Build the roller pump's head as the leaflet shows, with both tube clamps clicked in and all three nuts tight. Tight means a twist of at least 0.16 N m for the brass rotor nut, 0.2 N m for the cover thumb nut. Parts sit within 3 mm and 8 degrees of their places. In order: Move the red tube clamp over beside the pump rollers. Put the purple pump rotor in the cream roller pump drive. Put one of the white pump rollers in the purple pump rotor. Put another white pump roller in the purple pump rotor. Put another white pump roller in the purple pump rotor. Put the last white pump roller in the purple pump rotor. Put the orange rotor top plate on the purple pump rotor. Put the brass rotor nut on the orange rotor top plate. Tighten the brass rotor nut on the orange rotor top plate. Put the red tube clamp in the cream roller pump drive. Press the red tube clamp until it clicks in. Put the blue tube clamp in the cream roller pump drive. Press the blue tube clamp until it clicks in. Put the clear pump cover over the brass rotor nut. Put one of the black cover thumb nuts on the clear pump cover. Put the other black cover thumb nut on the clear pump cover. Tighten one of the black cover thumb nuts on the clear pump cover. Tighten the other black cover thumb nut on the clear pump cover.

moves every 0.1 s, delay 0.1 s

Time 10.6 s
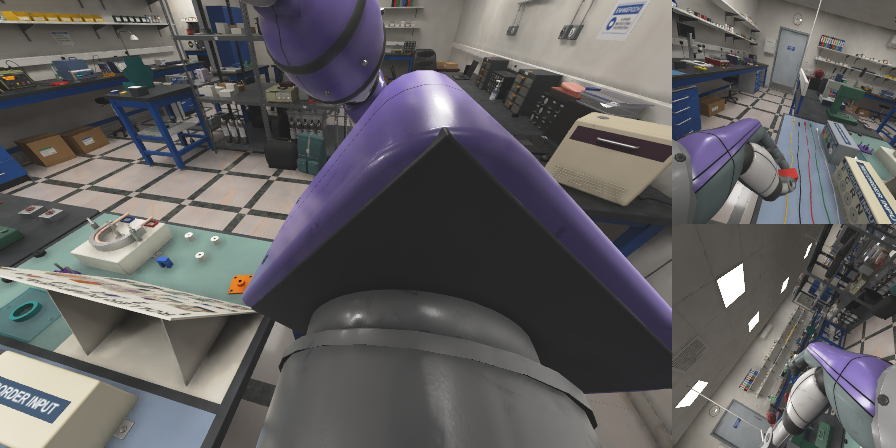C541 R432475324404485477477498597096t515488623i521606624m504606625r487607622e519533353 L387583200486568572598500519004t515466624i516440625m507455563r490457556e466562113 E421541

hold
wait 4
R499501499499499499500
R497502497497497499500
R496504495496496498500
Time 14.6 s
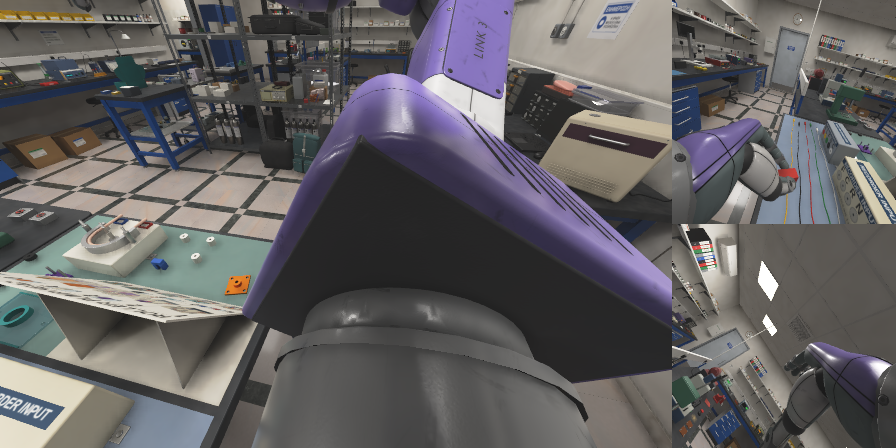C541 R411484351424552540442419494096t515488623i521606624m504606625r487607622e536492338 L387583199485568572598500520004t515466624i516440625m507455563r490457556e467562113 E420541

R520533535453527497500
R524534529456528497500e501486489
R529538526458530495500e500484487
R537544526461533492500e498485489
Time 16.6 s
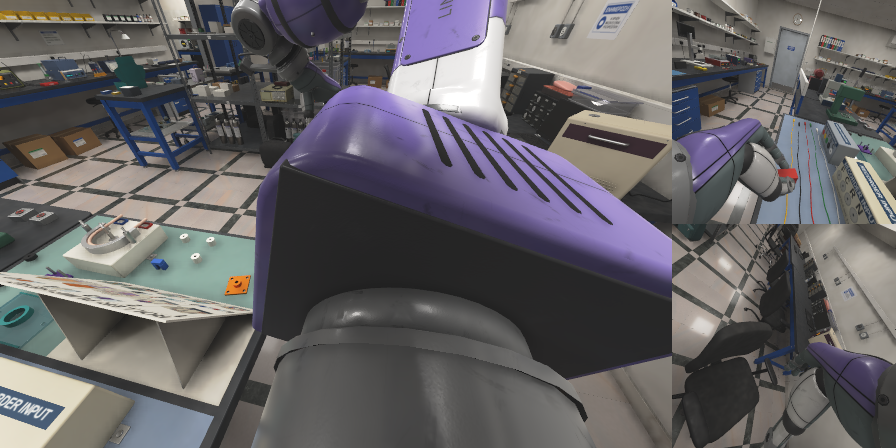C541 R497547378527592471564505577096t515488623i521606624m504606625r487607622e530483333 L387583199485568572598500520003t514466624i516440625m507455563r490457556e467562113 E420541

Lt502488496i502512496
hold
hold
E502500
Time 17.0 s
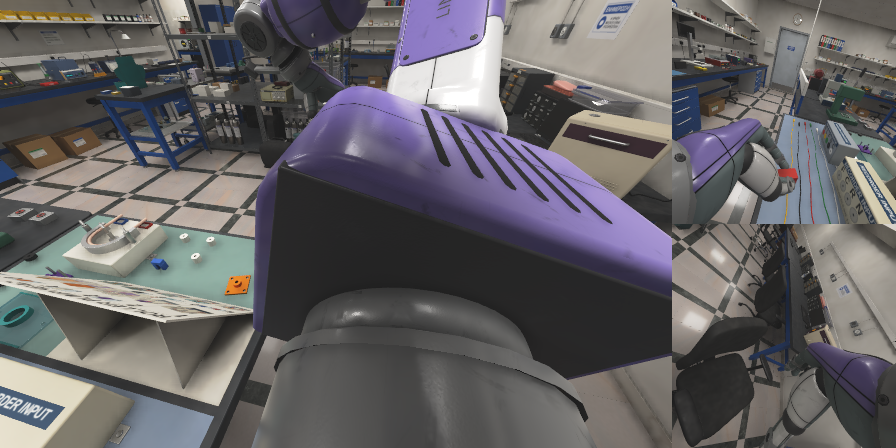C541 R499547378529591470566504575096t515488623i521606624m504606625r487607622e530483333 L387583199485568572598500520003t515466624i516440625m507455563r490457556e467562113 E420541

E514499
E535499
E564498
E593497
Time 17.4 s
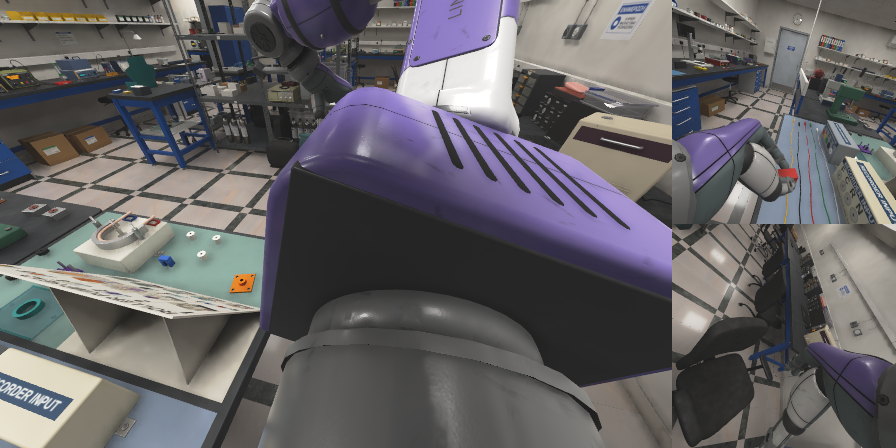C541 R506547378527591469570504572096t515488623i521606624m504606625r487607622e534483331 L386583204489568572599500515003t515466624i516440625m507455563r490457556e462562114 E423541

E620496
E642495
E660495
E671495
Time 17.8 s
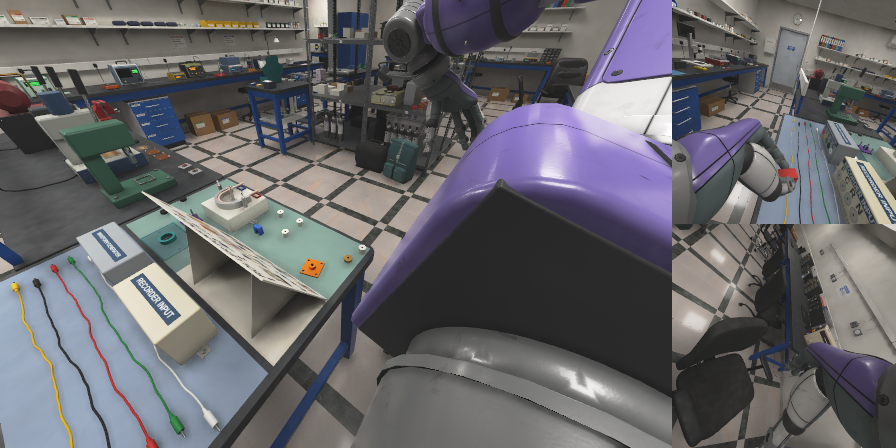C540 R570547360511591460594504534096t515488623i521606624m504606625r487607622e575484306 L386583256521568570596500471003t515466624i516440625m507455563r490457556e416562142 E449540

E676495
E674494
E664495
E649495
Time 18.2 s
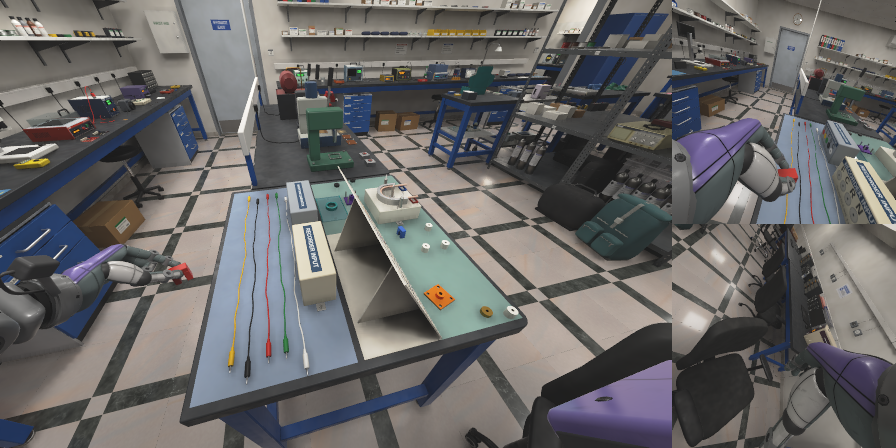C539 R639548280482591463593504464096t515488623i521606624m504606625r487607622e607484236 L433583323562568538552500415003t515466624i516440625m507455563r490457556e379563218 E490539

E628496
E601497
E571498
hold
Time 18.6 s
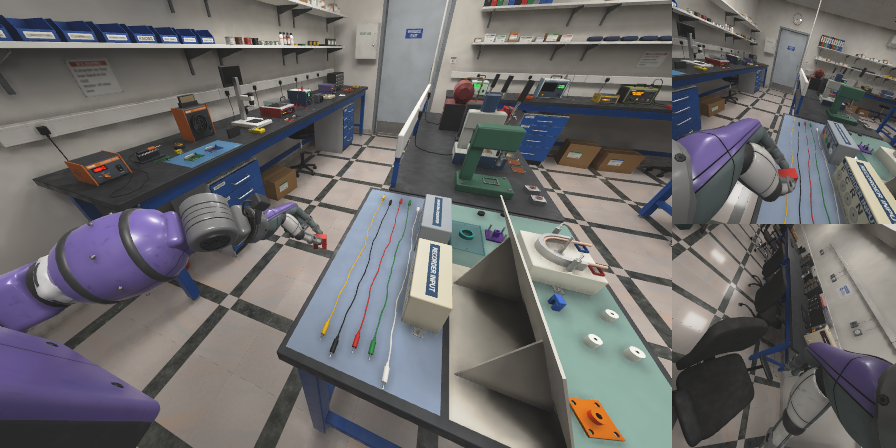C538 R643548189463591480555504416096t515488623i521606624m504606625r487607622e591484171 L500584344573568495493500400003t515466624i516440625m507455563r490457556e396563290 E526538

hold
hold
hold
hold
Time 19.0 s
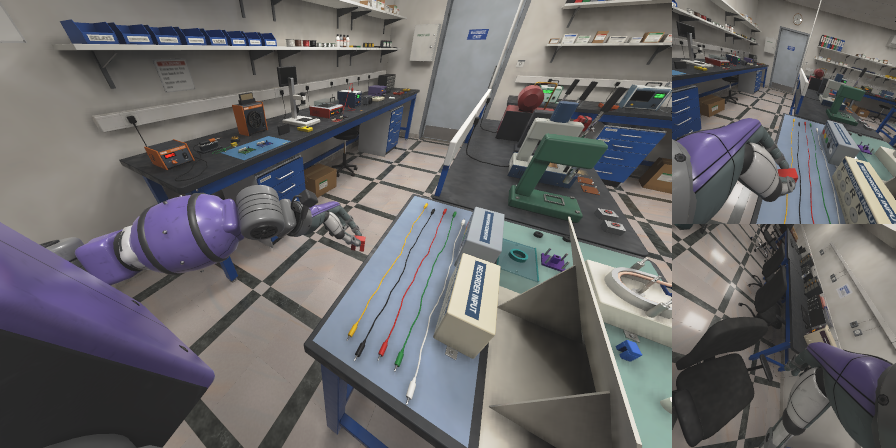C538 R639548175462591484546504412096t515488623i521606624m504606625r487607622e586485163 L511584344572568488484500401003t515466624i516440625m507455563r490457556e402563299 E531538

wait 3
B500501500
B500503500
B500506500
B500508500
B500510500
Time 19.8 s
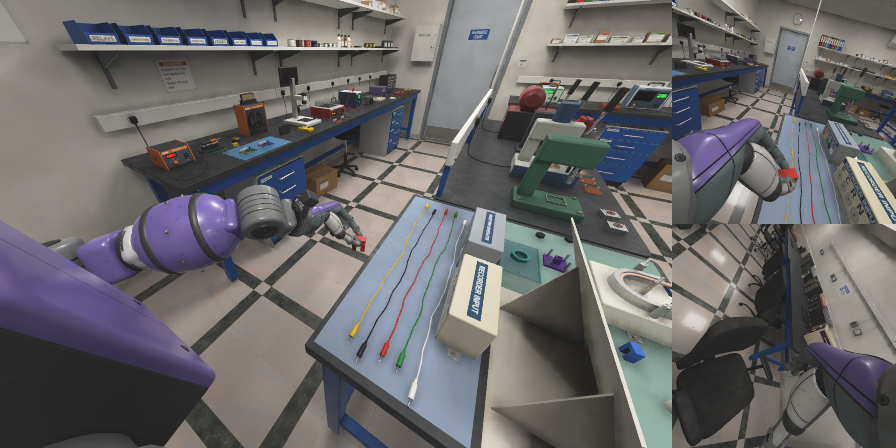C538 R638548175462591484546504411096t515488623i521606624m504606625r487607622e585485163 L511584344572568488483500401003t515466624i516440625m507455563r490457556e402563300 E531538

B500511500
B500514500
B500516500
B500518500
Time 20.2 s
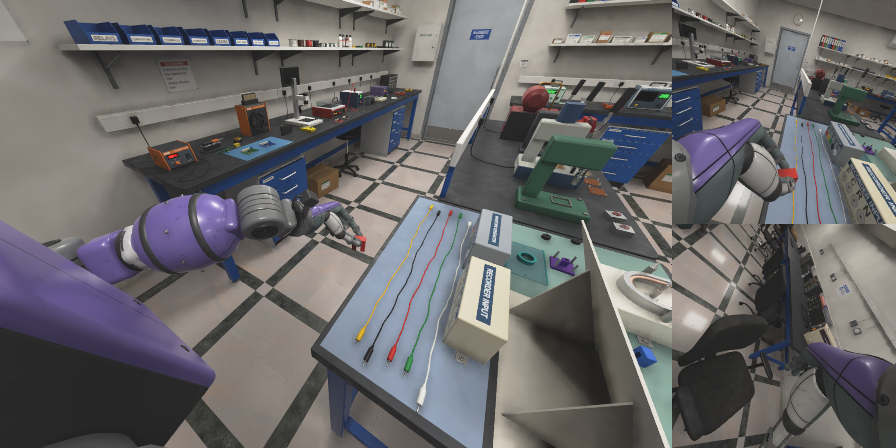C538 R638548175462591484546504411096t515488623i521606624m504606625r487607622e585485163 L511584344572568488483500401003t515466624i516440625m507455563r490457556e402563300 E531538

Lt503488496 B500519500
B500521500
B500523500
B500525500
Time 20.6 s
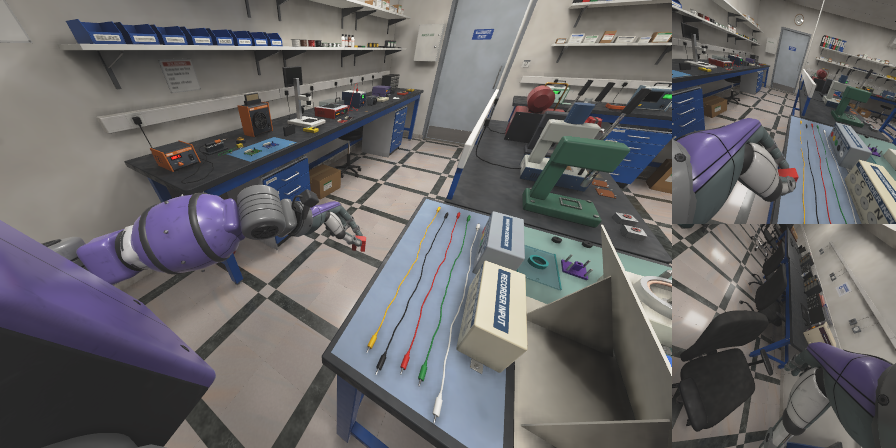C538 R638548175462591484546504411096t515488623i521606624m504606625r487607622e584485163 L511584344572568488483500401003t516466624i516440625m507455563r490457556e401563300 E531538

B499528500
B499528499
R500500499 B500530499
B500532500
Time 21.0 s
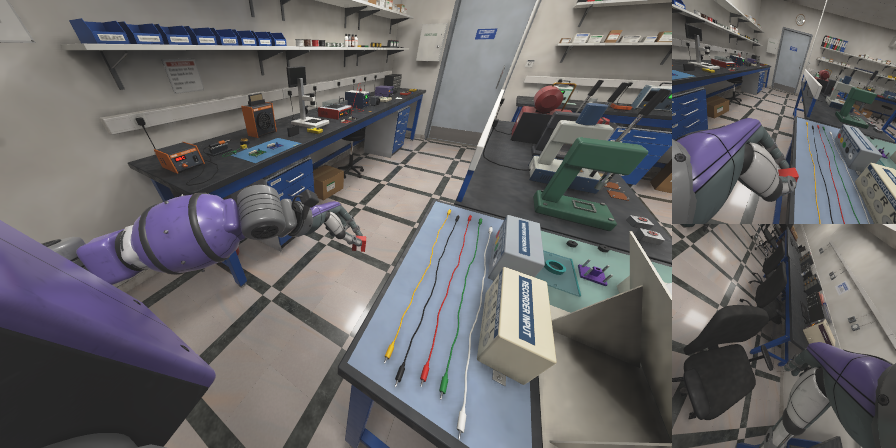C538 R639548175462591484546504411096t515488623i521606624m504606625r487607622e585485163 L511584344572568488483500401003t517466624i516440625m507455563r490457556e402563300 E531538

B500533500
Lt500488496 B500534500
B500535500
B500537500
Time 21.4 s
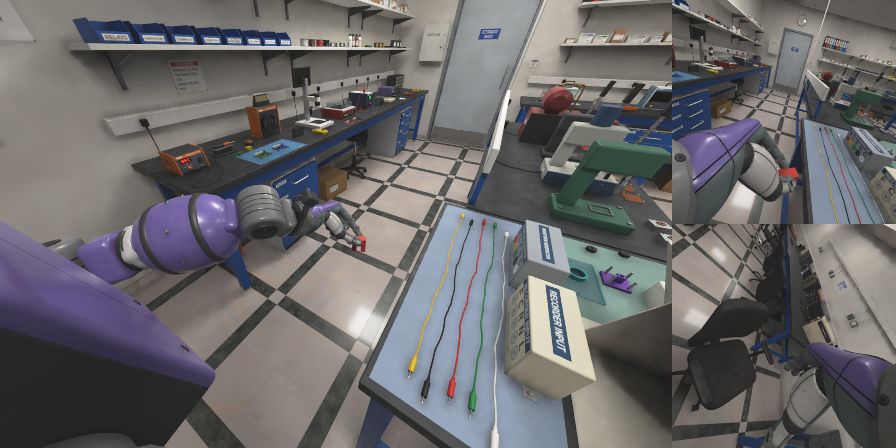C538 R639548175462591484546504411096t515488623i521606624m504606625r487607622e584485164 L511584344572568488483500401003t516466624i516440625m507455563r490457556e401563301 E531538

B500538500
B499538500
B499539500
B500539500
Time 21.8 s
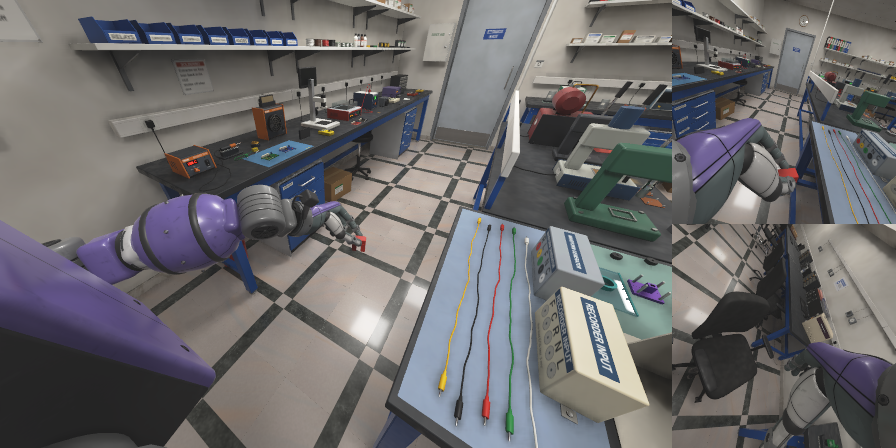C538 R639548175462591484546504411096t515488623i521606624m504606625r487607622e585485162 L511584344572568488483500401003t516466624i516440625m507455563r490457556e402563299 E531538

B500541499
B500541499
B500542500
B500542500
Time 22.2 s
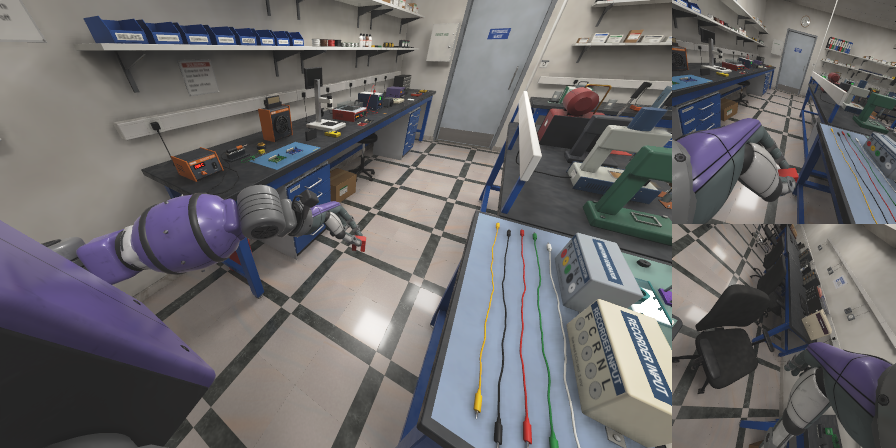C538 R639548175462591484546504411096t515488623i521606624m504606625r487607622e585485163 L511584344572568488483500401003t516466624i516440625m507455563r490457556e402563299 E531538

B499542500
B499542500
B500543500
B500543500
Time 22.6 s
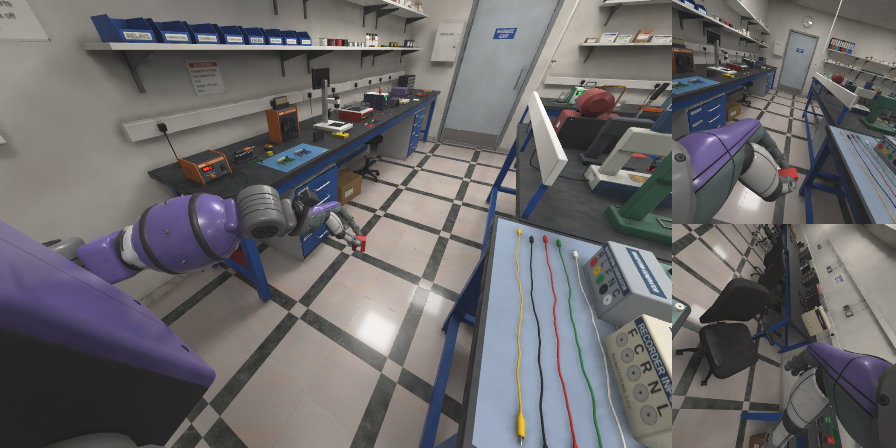C538 R639548175462591484546504411096t515488623i521606624m504606625r487607622e585485163 L511584344572568488483500401003t516466624i516440625m507455563r490457556e402563300 E531538

B500543500
B500542500
B500541499
B500541499
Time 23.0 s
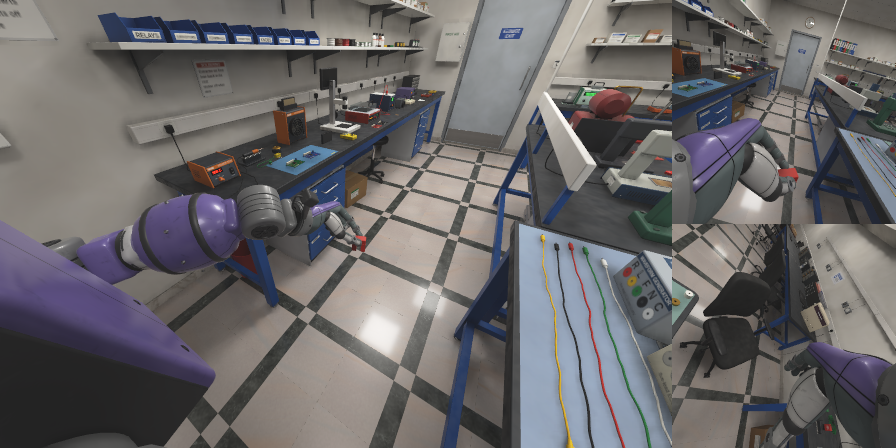C538 R639548175462591484546504411096t515488623i521606624m504606625r487607622e584485164 L512584344572568488483500401003t516466624i516440625m507455563r490457556e401563301 E531538

B500541500
B499540500
B499538500
B500538500
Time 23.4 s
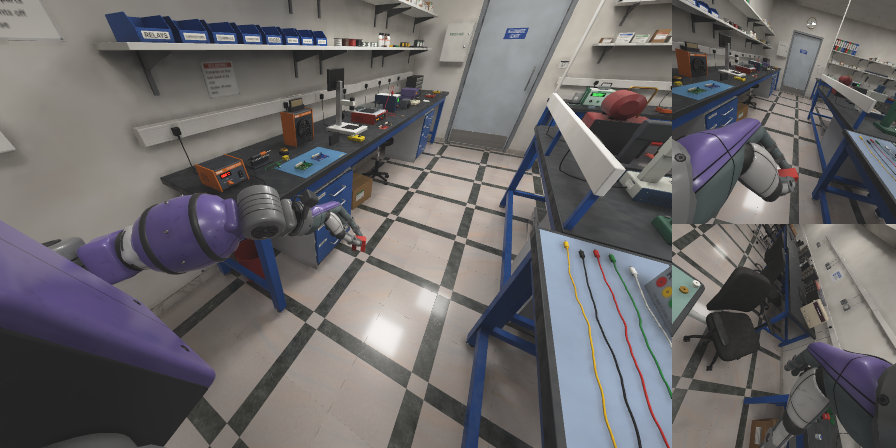C538 R639548175462591484546504411096t515488623i521606624m504606625r487607622e586485162 L511584344572568488483500401003t516466624i516440625m507455563r490457556e402563299 E531538

B500537500
B500536500
B500535500
B500534500
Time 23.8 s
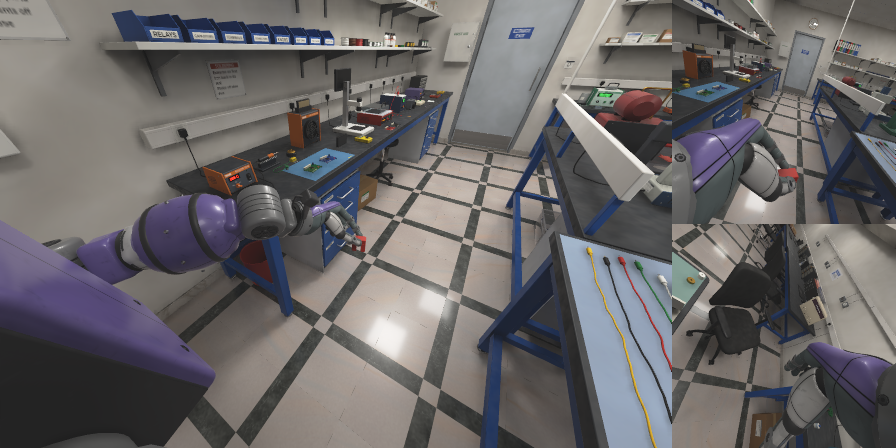C538 R639548175462591484546504411096t515488623i521606624m504606625r487607622e584485164 L511584344572568488483500401003t516466624i516440625m507455563r490457556e401563301 E531538

B500531500
B500531500
B500529499
B499528499
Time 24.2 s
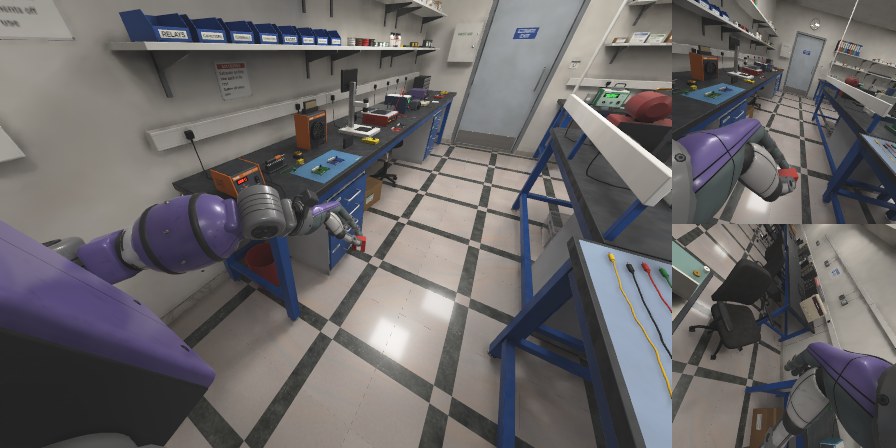C538 R639548175462591484546504411096t515488623i521606624m504606625r487607622e585485163 L511584344572568488483500401003t516466624i516440625m507455563r490457556e402563300 E531538

B499526500
B500525500
B500522500
B500520500
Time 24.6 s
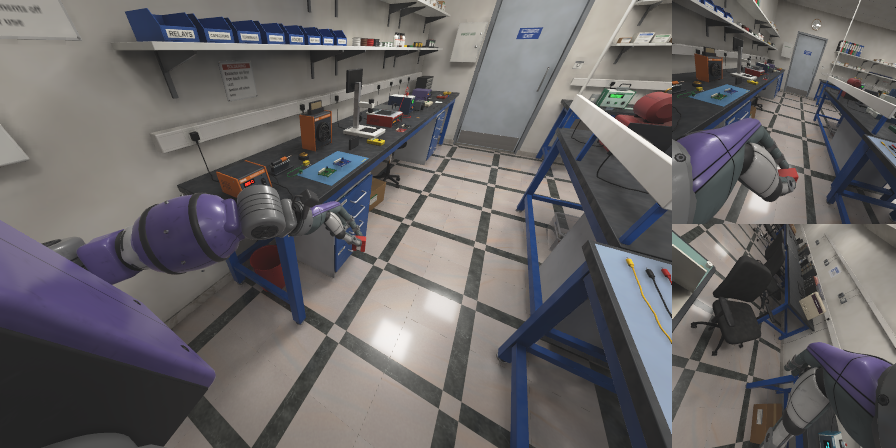C538 R639548175462591484546504411096t515488623i521606624m504606625r487607622e586485163 L512584344572568488483500401003t516466624i516440625m507455563r490457556e403563300 E531538

B500518500
B500517500
B500515500
Lt500489497 B500513500
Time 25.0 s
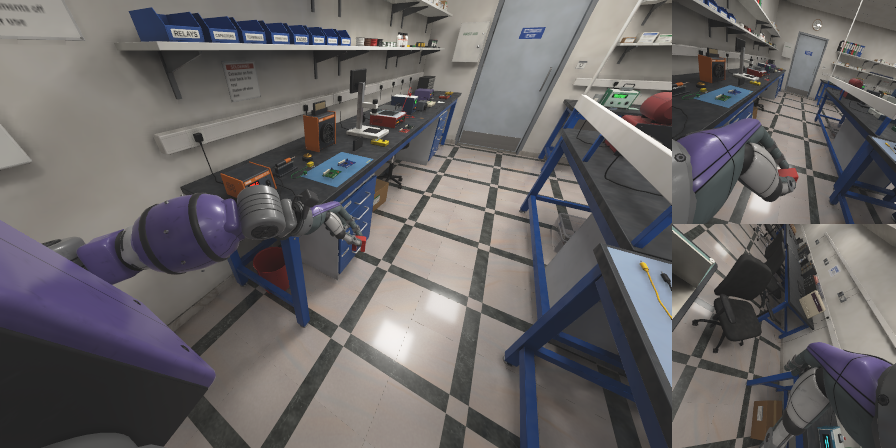C538 R639548175462591484546504411096t515488623i521606624m504606625r487607622e585485163 L511584344572568488483500401003t516466624i516440625m507455563r490457556e402563300 E531538

B500511500
B500509500
B500506500
B500504500
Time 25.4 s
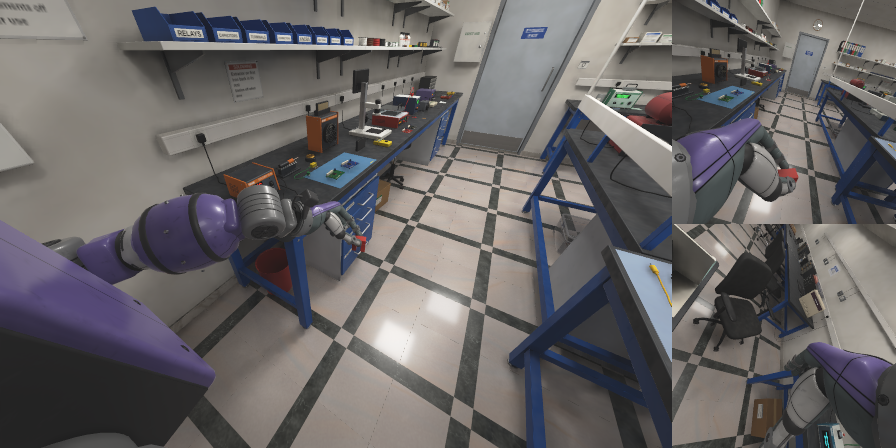C538 R639548175462591484546504411096t515488623i521606624m504606625r487607622e585485163 L511584344572568488483500401004t515466624i516440625m507455563r490457556e402563300 E531538

hold
hold
hold
R500501500
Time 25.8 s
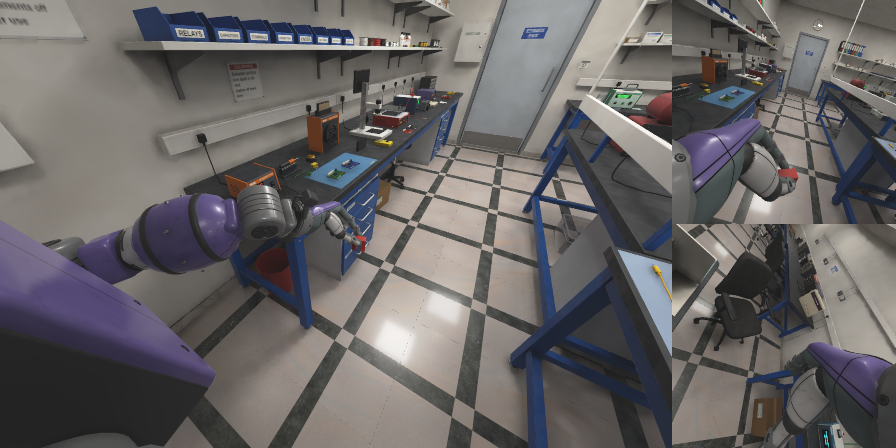C538 R639548175462591484546504411096t515488623i521606624m504606625r487607622e585485163 L511584344572568488483500401004t515466624i516440625m507455563r490457556e402563300 E531538

R501504502500499500500
R503510504500497501500
R505517507500494501500e510512497
R507524511501491501500e514518495
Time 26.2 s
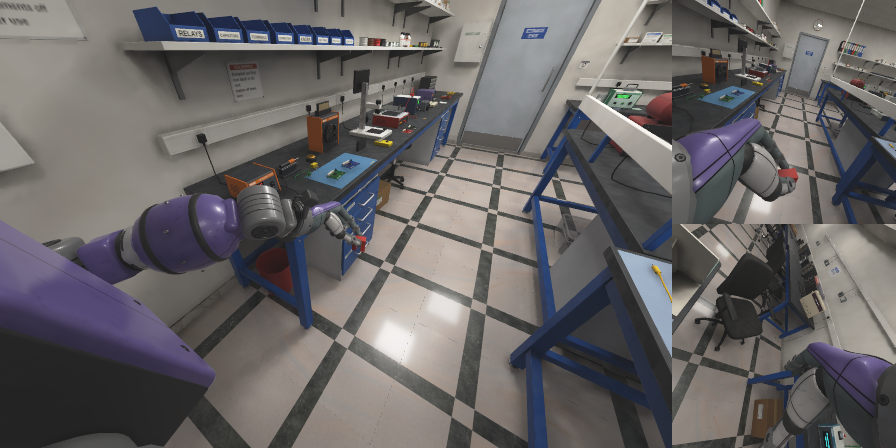C538 R639550176461591483548504412096t515488623i521606624m504606625r487607622e587485163 L511584344572568488483500401004t515466624i516440625m507455563r490457556e402563300 E531538

R508531516502489502500e517523496
R508537520502488502500e520528498
R507542525503486501500e521533498
R506547532505483501500e522538498
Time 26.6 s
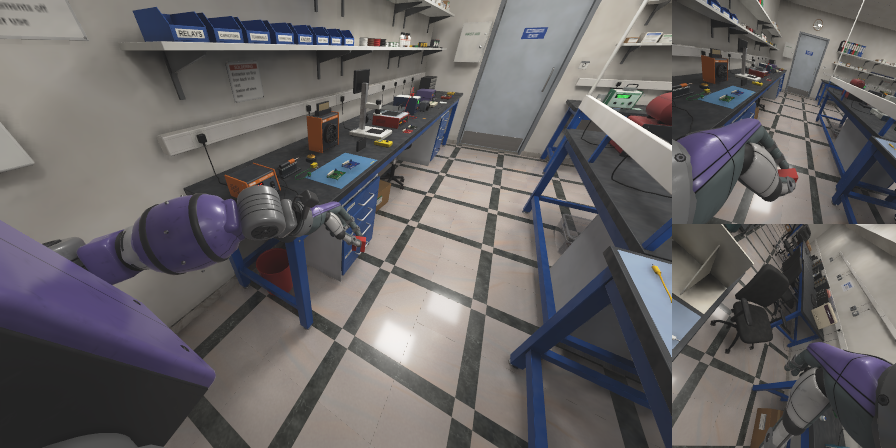C538 R642562182462590479560507420096t515488623i521606624m504606625r487607622e593494161 L511584344572568488483500401004t515466624i516440625m507455563r490457556e402563300 E531538

R504549538506482501500e523542500
R501552546508480500500e523548503
R497552553511480499500e520552504
R492550560513480498500e517555507
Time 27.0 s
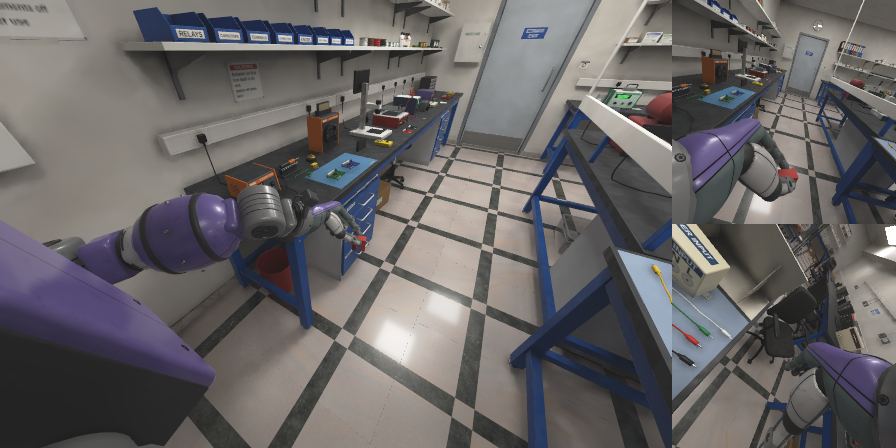C538 R644583197466591477578514439096t515488623i521606624m504606625r487607622e603512162 L512584344572568488483500401004t515466624i516440625m507455563r490457556e402563300 E531538

R486544565515480497500
R480541571518480497500
R476533574520482496500
R472525576522484496500
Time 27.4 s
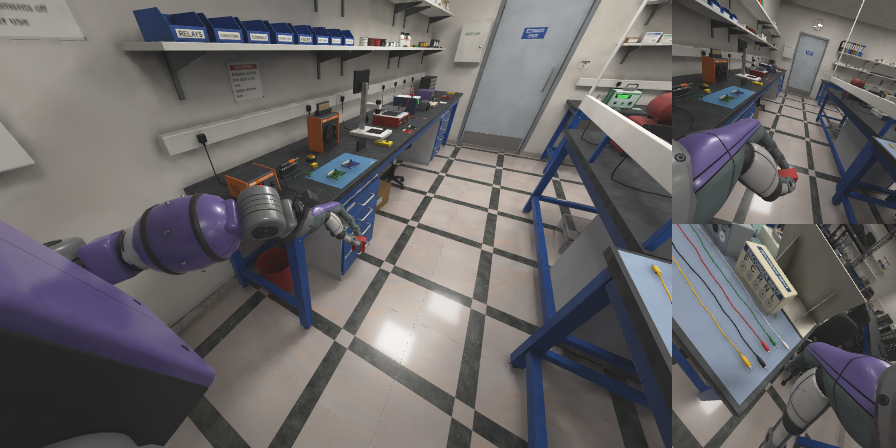C538 R639602224475596488593520468096t515488623i521606624m504606625r487607622e609537166 L511584344572568488483500401004t515466624i516440625m507455563r490457556e402563300 E531538

R468516576524485496500e497556521
R466509574524487496500e492555522
R465505569524490495500e488553524
R465503565524493494500e484549525 Lt502488496
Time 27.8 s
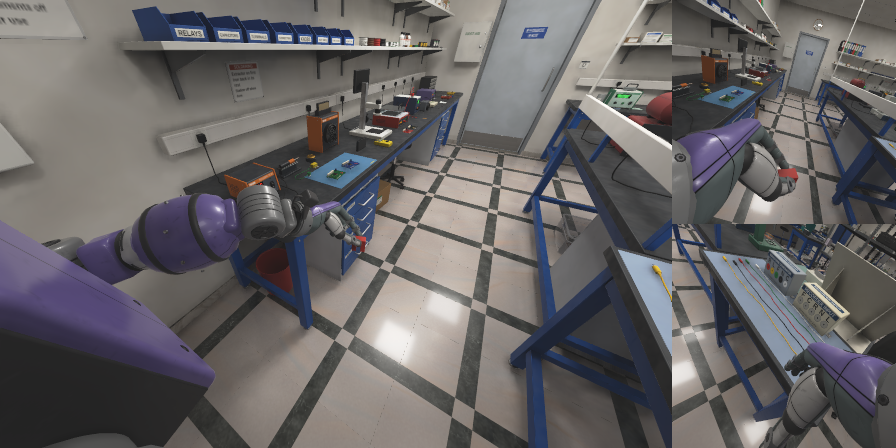C538 R627610256480597514598521496096t515488623i521606624m504606625r487607622e608561175 L511584344572568488483500401004t515466624i516440625m507455563r490457556e402563300 E531538

R462503561523494494500e482547526
R461497557523495494500e480541526
R462491550521496496500e480535525
R463486545520497497500
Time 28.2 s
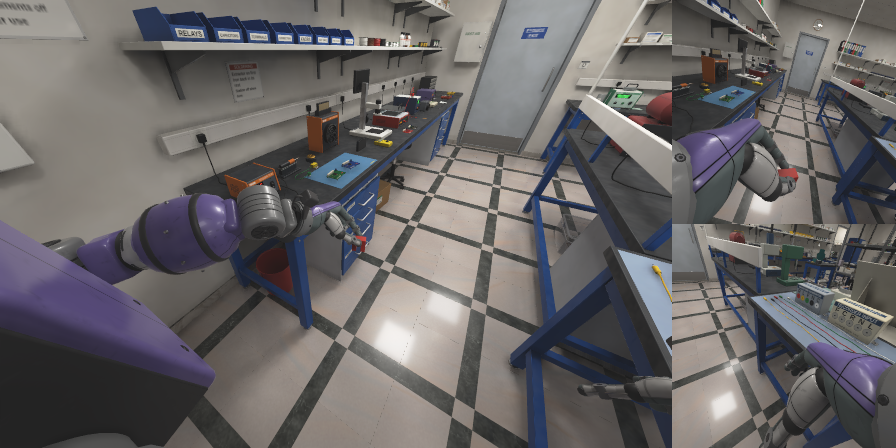C538 R612609283486589543599511510096t515488623i521606624m504606625r487607622e601580186 L511584344572568488483500401003t515466624i516440625m507455563r490457556e402563300 E531538

R466484538518498497500
R471483531516498498500
R475484524514498498500
R482487517510498499500
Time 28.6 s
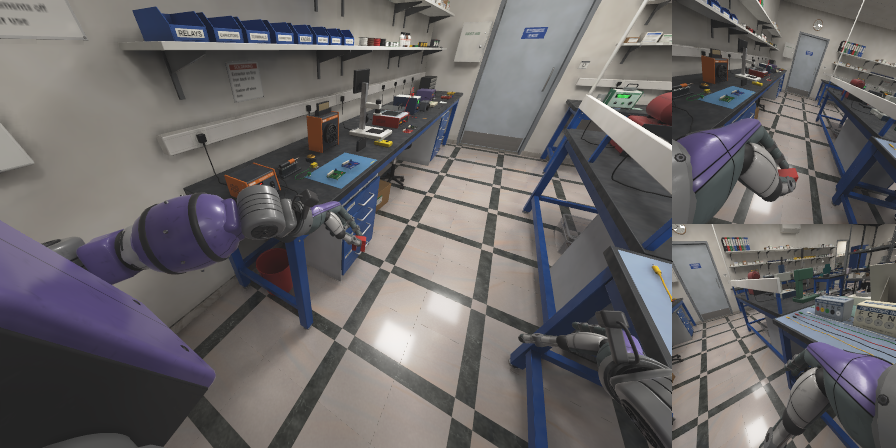C538 R598602301487576564599503516096t515488623i521606624m504606625r487607622e593591195 L511584344572568488483500401003t515466624i516440625m507455563r490457556e402563300 E531538

R487491511507499500500
R494494506504500500500
hold
R500500500
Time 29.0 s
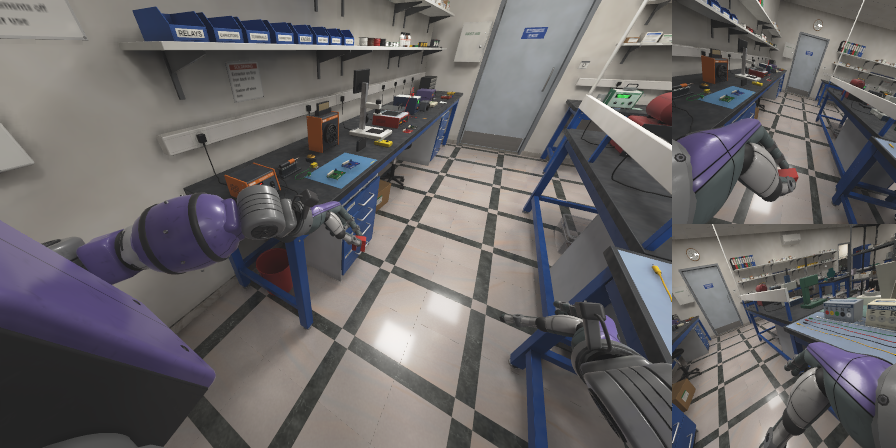C538 R592598306487568572598500517096t515488623i521606624m504606625r487607622e589594199 L511584344572568488483500401003t515466624i516440625m507455563r490457556e402563300 E531538

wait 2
E495499
E475499
E444497
E409496
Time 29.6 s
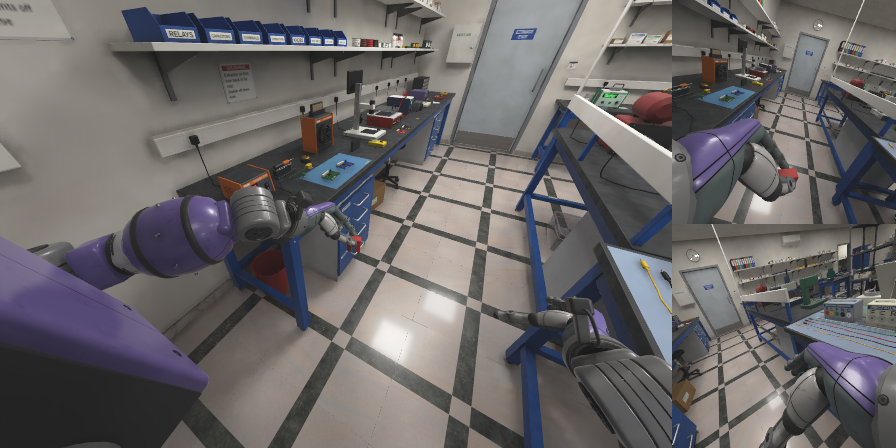C538 R589598311484568571598500522096t515488623i521606624m504606625r487607622e591595203 L506584344573568491488500401003t515466624i516440625m507455563r490457556e399563295 E529538

E381495
E367494
E366494
E383494
